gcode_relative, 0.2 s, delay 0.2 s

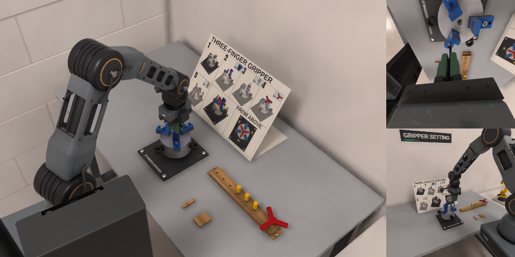R 228 -391 187, 0 0 -100, 26 -97 0, 4. Base. Camera -637 24 1162, 61 -34 -72, -49 -87 -1

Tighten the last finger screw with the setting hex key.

G91 G1 X-0.1 Y0.0 Z-3.2 A0.0 B0.0 C0.0 S0.0
